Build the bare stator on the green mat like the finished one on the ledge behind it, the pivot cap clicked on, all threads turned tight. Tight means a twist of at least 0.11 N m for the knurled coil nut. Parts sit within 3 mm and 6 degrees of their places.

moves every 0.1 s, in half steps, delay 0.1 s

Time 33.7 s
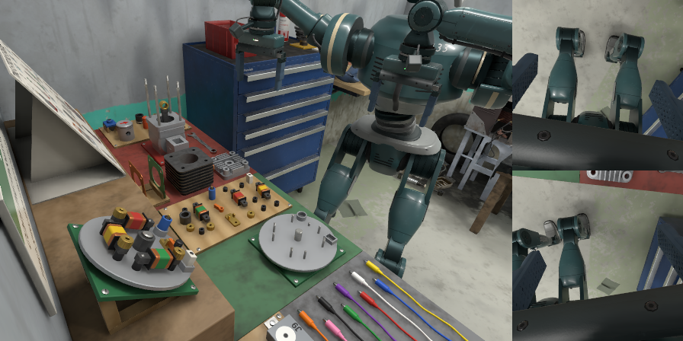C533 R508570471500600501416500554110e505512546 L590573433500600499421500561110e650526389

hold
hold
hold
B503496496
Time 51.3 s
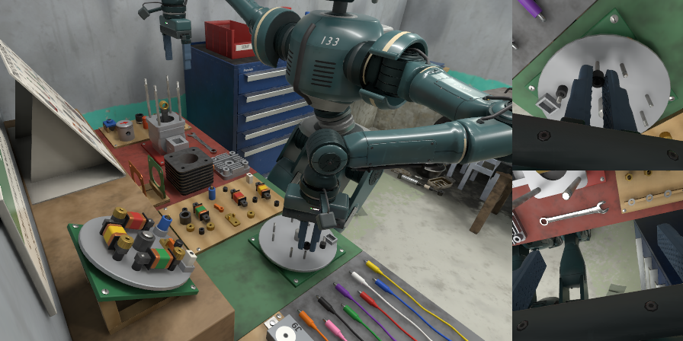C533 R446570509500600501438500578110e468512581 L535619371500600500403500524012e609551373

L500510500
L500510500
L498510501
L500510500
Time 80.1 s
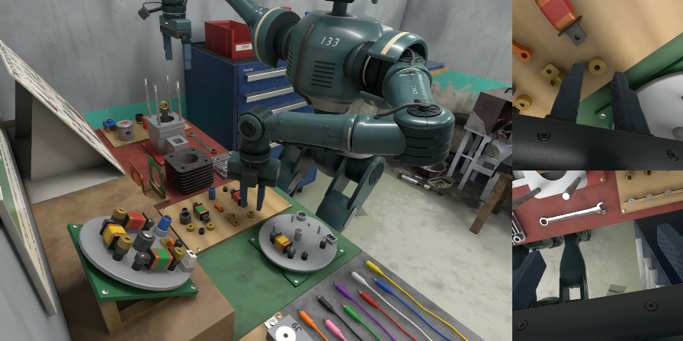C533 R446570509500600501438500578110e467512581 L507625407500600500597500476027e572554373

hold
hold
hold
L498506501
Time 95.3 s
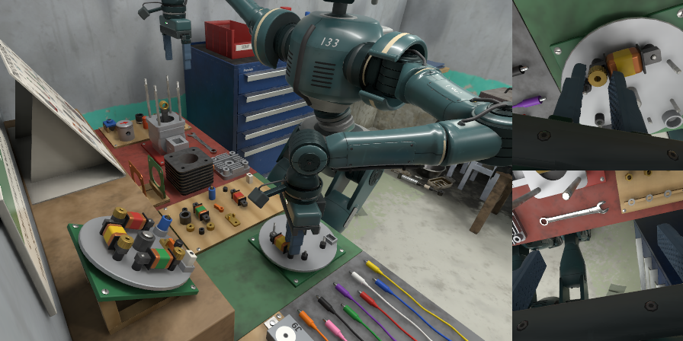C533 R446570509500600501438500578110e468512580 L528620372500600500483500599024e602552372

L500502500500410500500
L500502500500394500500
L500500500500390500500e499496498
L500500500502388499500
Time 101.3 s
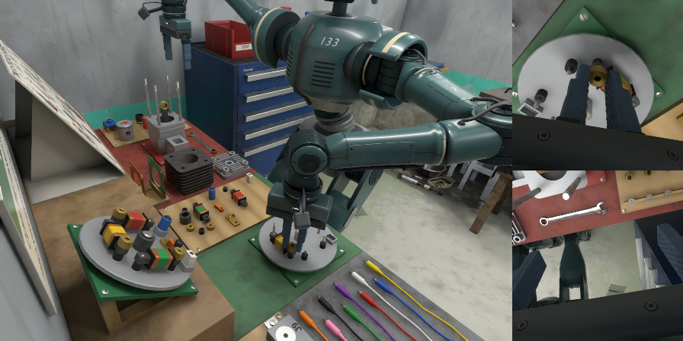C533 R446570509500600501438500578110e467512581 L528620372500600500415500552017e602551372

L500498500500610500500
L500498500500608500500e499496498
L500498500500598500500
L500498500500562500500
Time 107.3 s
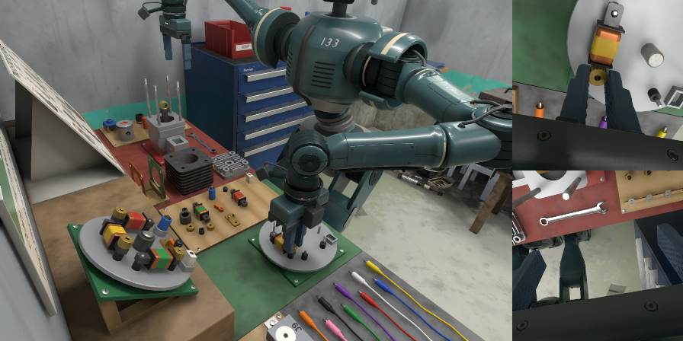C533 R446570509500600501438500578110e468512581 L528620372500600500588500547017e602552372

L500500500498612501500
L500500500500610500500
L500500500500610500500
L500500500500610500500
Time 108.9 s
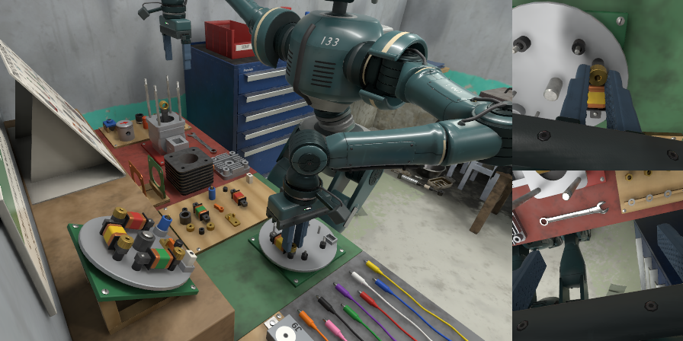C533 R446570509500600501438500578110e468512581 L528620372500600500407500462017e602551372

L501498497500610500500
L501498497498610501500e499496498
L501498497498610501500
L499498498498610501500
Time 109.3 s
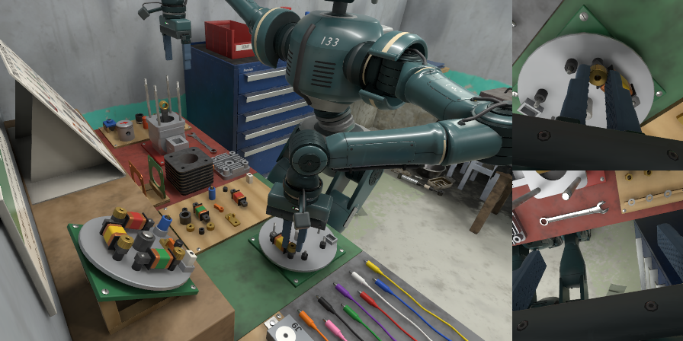C533 R446570509500600501438500578110e468512581 L528620372500600500410500543017e602551372

L499498498500610500500
L499498498500608500500e499496498
L499498498498598501500
L499498498498560501500
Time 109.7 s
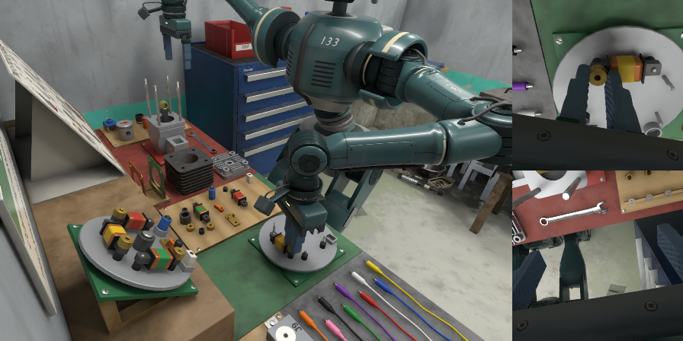C533 R446570509500600501438500578110e468512581 L528620372500600500478500597017e602551372

hold
L499498498500504500500
hold
hold
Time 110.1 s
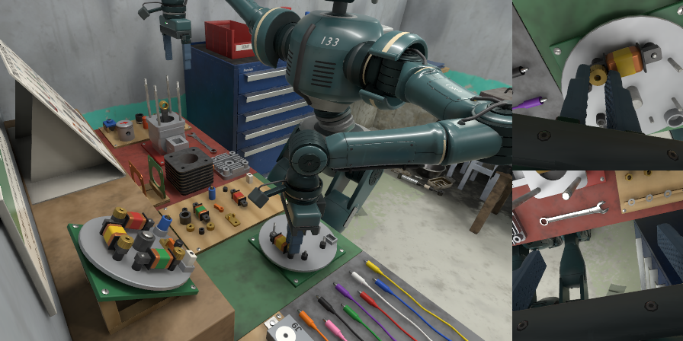C533 R446570509500600501438500578110e468512581 L528620372500600500488500599017e602551372

L499498498500492500510
L499498498500480500507
L500498500500444500500
L501500502500408500500
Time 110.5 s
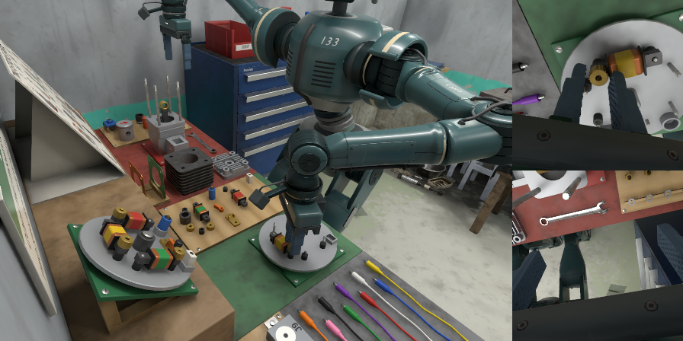C533 R446570509500600501438500578110e468512581 L528620372500600500467500595024e602551372

L500500500500392500500e502498499
L500500500500390500500
L500500500500390500500
L500502500500390500500
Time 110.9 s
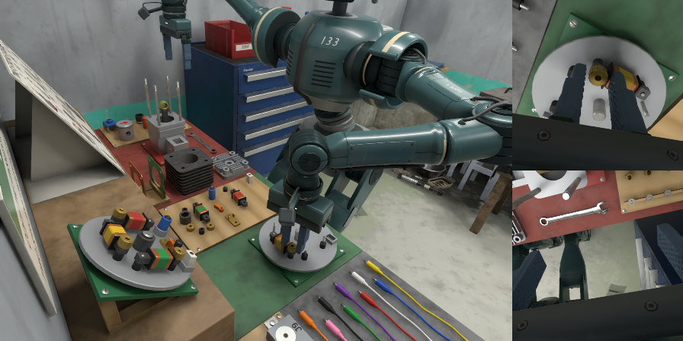C533 R446570509500600501438500578110e468512581 L528620372500600500413500550024e602551372

Re502500499 L500500500500390500500e500496500
L500500500500390500500
L498500501501390502500
L500500500501390502500
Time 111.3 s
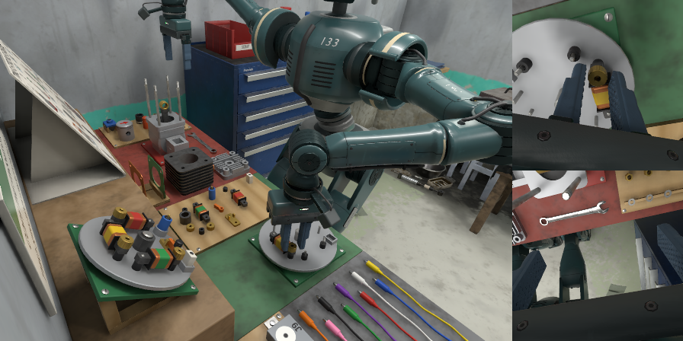C533 R446570509500600501438500578110e468512581 L528620372500600500405500469024e602551372

L500500500502390499500e502498499
L500500500502390499500
L500500500500390500500
L500500500500390500500
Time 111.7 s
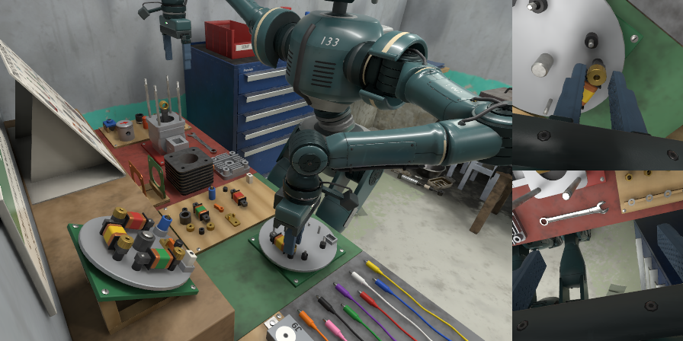C533 R446570509500600501438500578110e468511581 L528620372500600500459500409024e602551372

L500500500500390500500e499498498
L500500500500398500500
L500500500500436500500
hold
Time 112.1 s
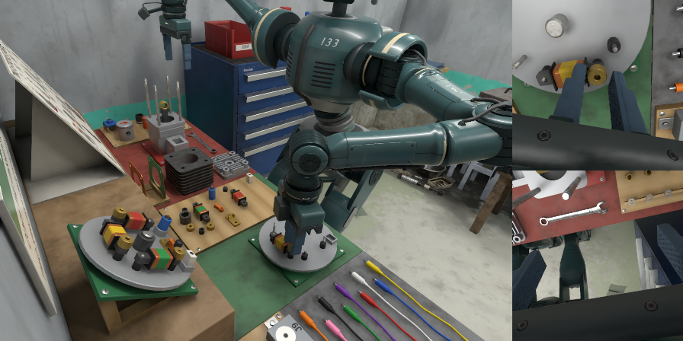C533 R446570509500600501438500578110e468512581 L528620372500600500536500407024e602552372

L500500500
hold
L500500500500502500476
L500500500500506500500
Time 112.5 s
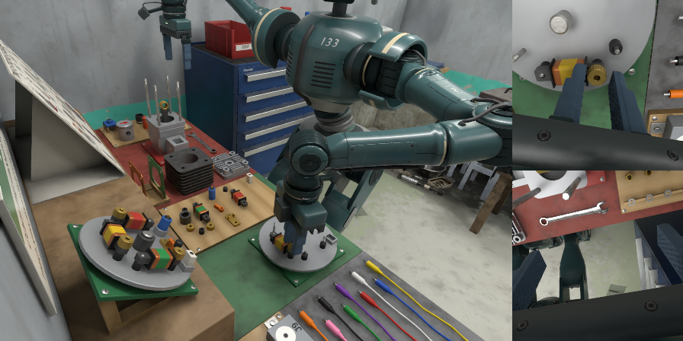C533 R446570509500600501438500578110e468512581 L528620372500600500537500407024e602552372

L500500500500516500500
L500500500500548500500
L500500500500580500500
L502500499500596500500e499496498
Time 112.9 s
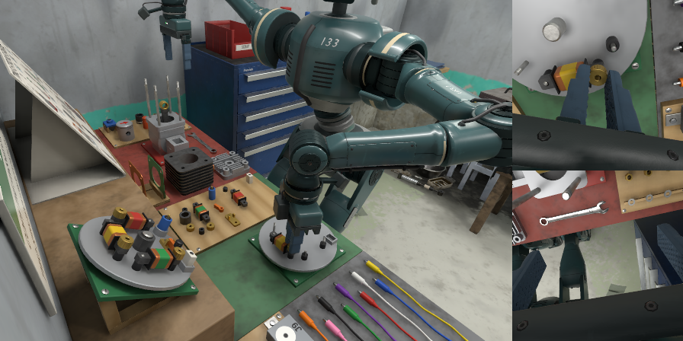C533 R446570509500600501438500578110e468512581 L528620372500600500512500401016e602552372

L502500499500598500500
L500500500498598501500
L500500500498598501500
L500500500500598500500
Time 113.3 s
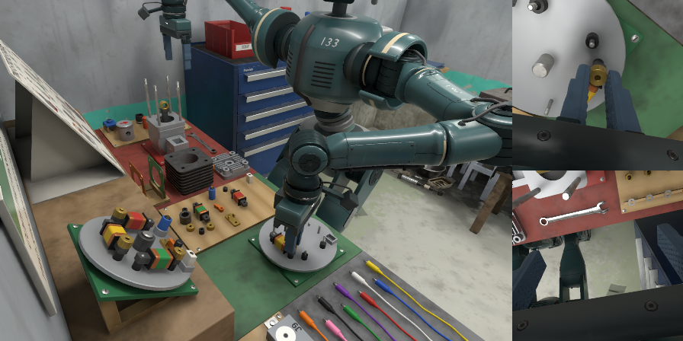C533 R446570509500600501438500578110e468512581 L528620372500600500434500425016e602552372

L502500499500598500500e499494498
L502500499500598500500
L500500500498598501500
L500500500500600500500
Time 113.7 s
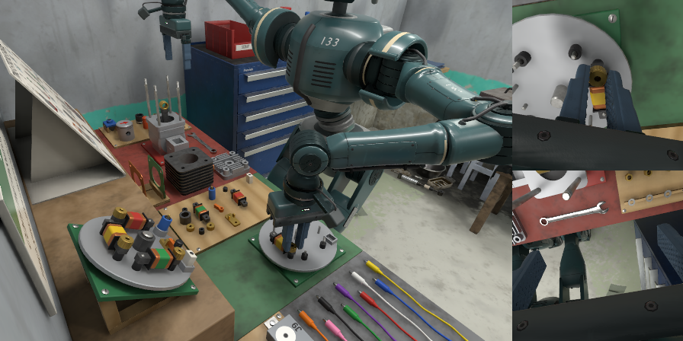C533 R446570509500600501438500578110e468512581 L528620372500600500401500488017e602551372

L500500500500600500500
L501500502500600500500
L501500502498600501500e499494498
L502500499498598501500
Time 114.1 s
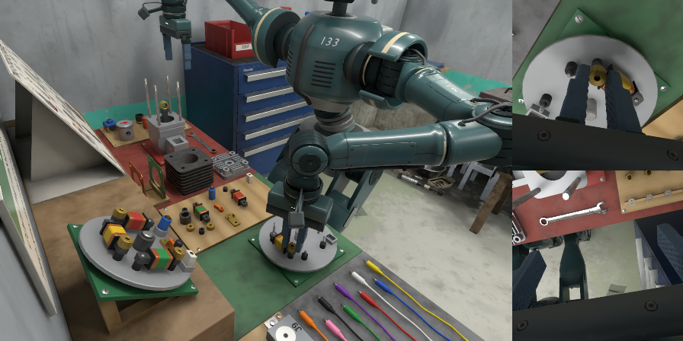C533 R446570509500600501438500578110e468512581 L528620372500600500419500559017e602551372

L502500499500596500500
L500500500499582498500
L499500498499566498500
L499500498500550500500
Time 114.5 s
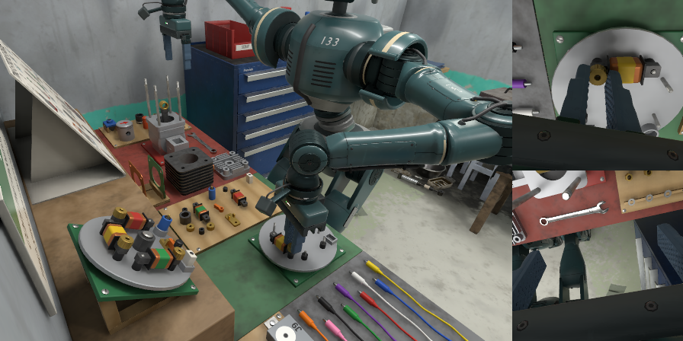C533 R446570509500600501438500578110e468511581 L528620372500600500468500595017e602551372

L502500499500534500500
L502500499500522500500
L500500500500512500500
L500500500500506500500
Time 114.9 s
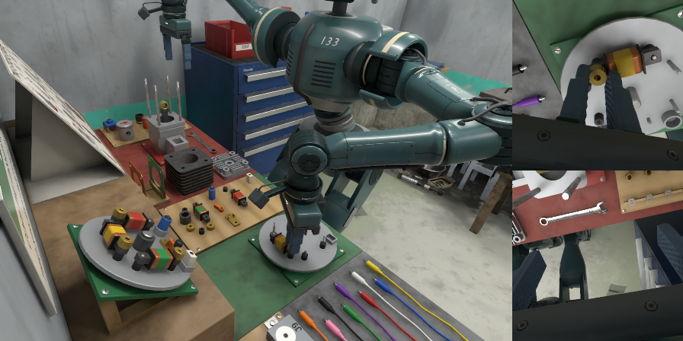C533 R446570509500600501438500578110e468511581 L528620372500600500486500599017e602551372

hold
hold
L500500500500500500510
hold
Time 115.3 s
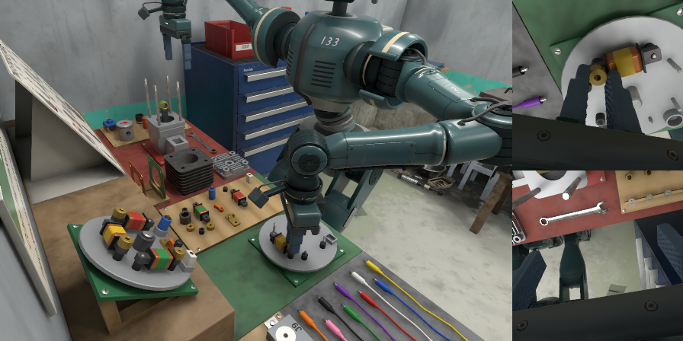C533 R446570509500600501438500578110e468511581 L528620372500600500487500599018e602551372

hold
hold
L500498500
L497488508
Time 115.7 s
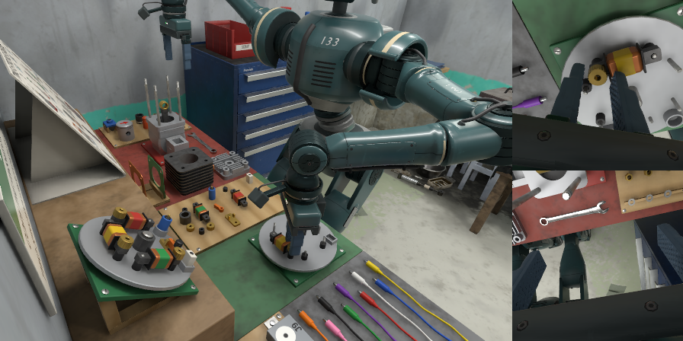C533 R446570509500600501438500578110e468511581 L528620372500600500487500599027e602551372

L494480522500496500500
Re502500499 L485484547500490500500e484488498
L477492572500486500500
L472496587500484500500
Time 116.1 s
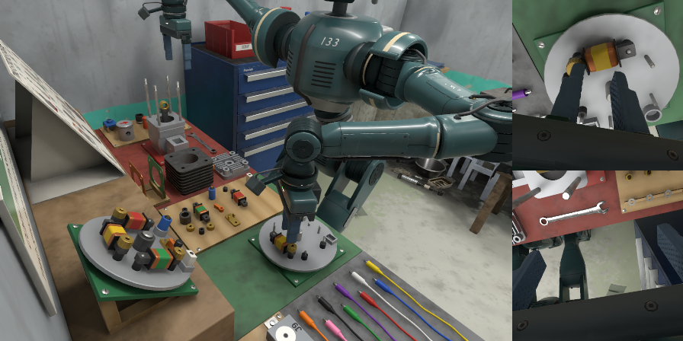C533 R446570509500600501438500578110e468512580 L525617382500600500480500598027e598550371

L471498594500482500500
L468500597500482500500
L468500597500482500500
L469500599500480500500e425494507
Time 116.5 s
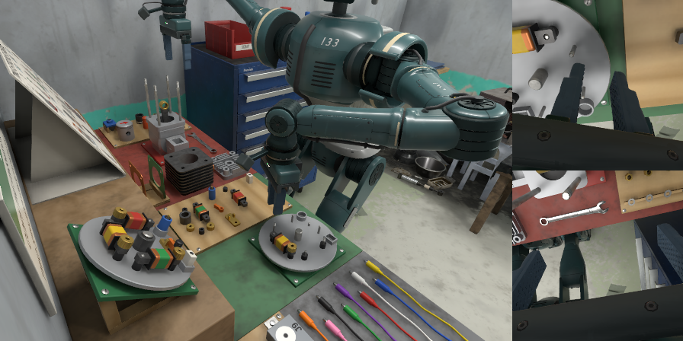C533 R446570509500600501438500578110e468511580 L518617403500600499467501594027e585550371

L469500599500480500500
L468500597500482500500
L468500597503482501500
L470504596503482501500
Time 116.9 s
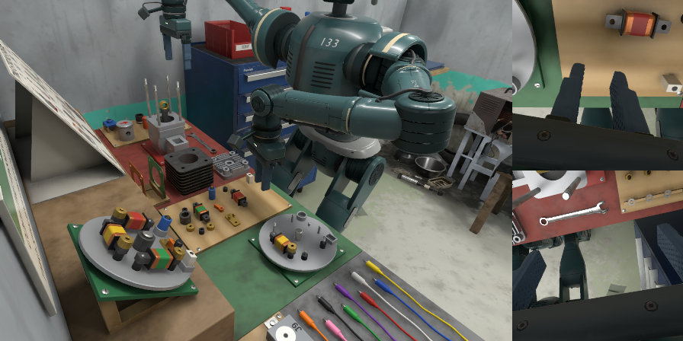C533 R446570509500600501438500578110e468512580 L512617421500600499456501590027e571549374

L471508594500482500500
L476518579500484500500
L481526559502488499500
L489530532503492501500
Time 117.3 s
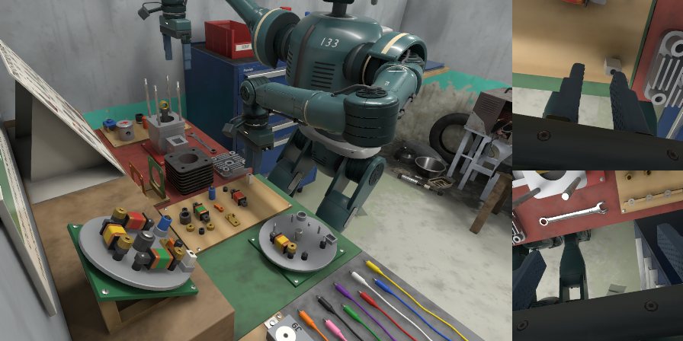C533 R446570509500600501438500578110e468512580 L506620442501600500444501583027e550553383

L494528513
L499516503
L500504500
hold
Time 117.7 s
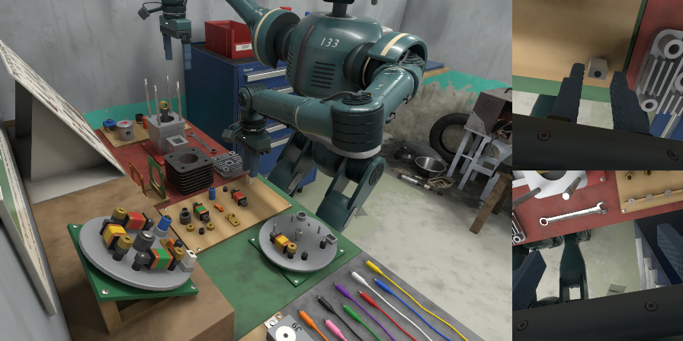C533 R446570509500600501438500578110e468512580 L505624443500600500443500582027e549555383

hold
L500506500500502500500
L500512500
L500514500
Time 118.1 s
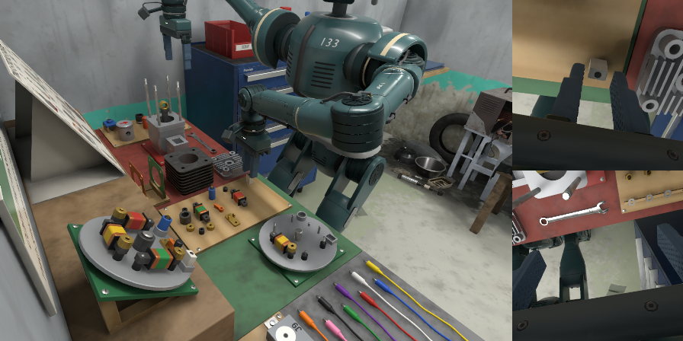C533 R446570509500600501438500578110e468512580 L505625443500600500444500583027e549556384

L500514500
L500512500
L500508500
L500504500
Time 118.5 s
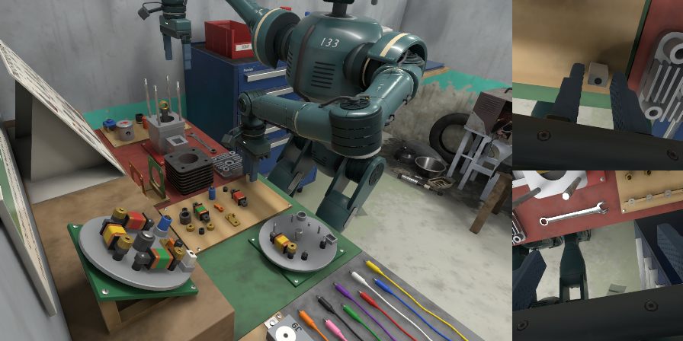C533 R446570509500600501438500578110e468512580 L505627443500600500444500583027e549557384

hold
hold
L498500501500500500473
hold
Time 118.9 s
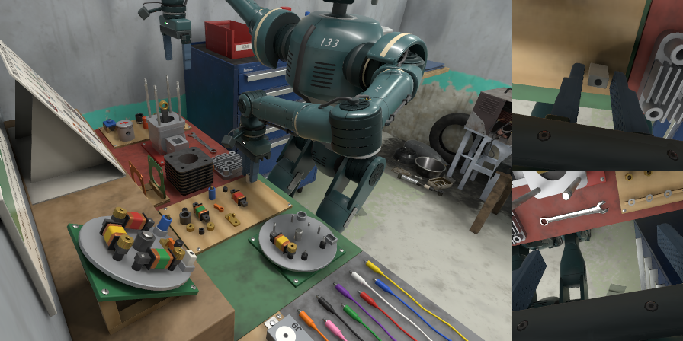C533 R446570509500600501438500578110e468512580 L505628443500600500444500583024e549558384

L500500500
hold
L502496499
L501482497
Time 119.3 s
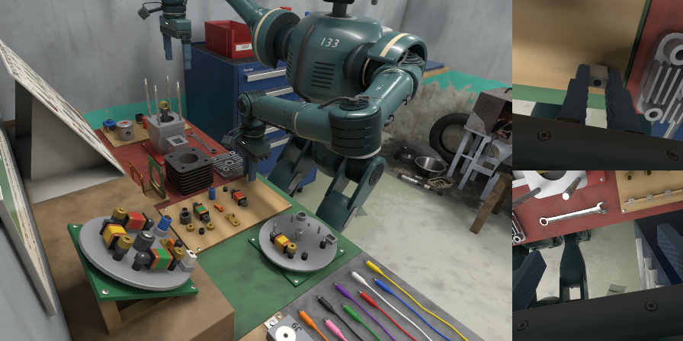C533 R446570509500600501438500578110e468512580 L505628443500600500444500583017e549558384

L504462494
L518444480e524460484
L533438459
L548452437500498500500
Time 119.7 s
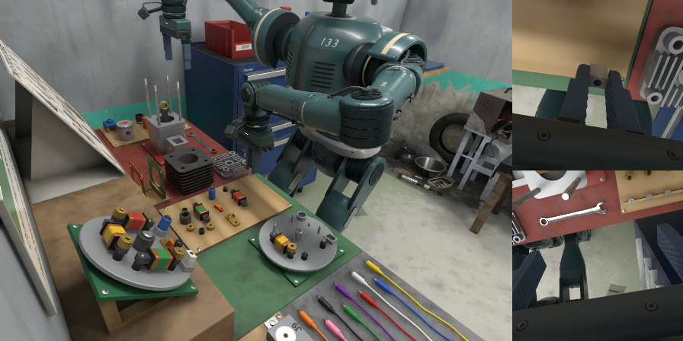C533 R446570509500600501438500578110e468512580 L509617438499600500444499583017e555550380

L562472423499496498500
L565488415
L566496413499498498500
L569500414500496500500
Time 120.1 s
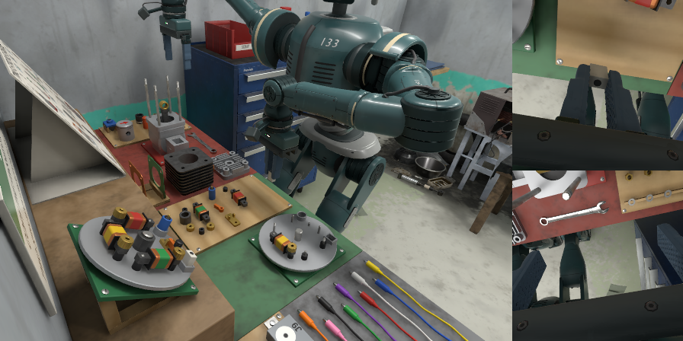C533 R446570509500600500438500578110e468512580 L523613421500600500442500581017e580549372

L567500415498496501500e623500494
Re496504501 L567500415497496499500e618498504
L567500415499496498500e614500514
L567502415
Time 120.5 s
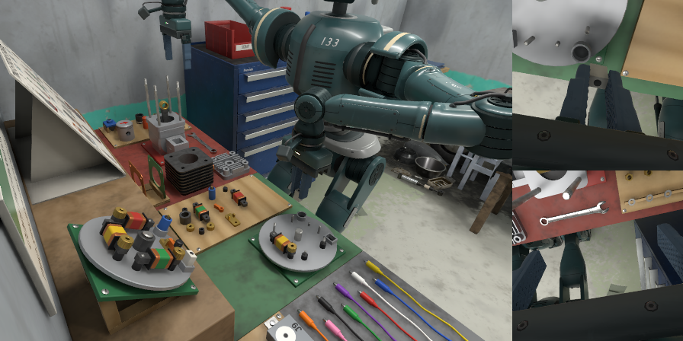C533 R446570509500600500438500578110e468512581 L536613404500600500440500580017e600549372

L565504415500498500500
L557510427500496500500
L546516443
L525524466
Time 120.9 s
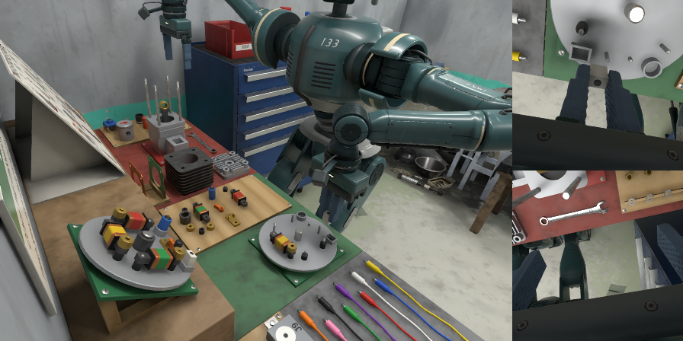C533 R446570509500600501438500578110e468513581 L550615386500600501438499578017e625551379

L507528491
L498520501
L498506501
hold
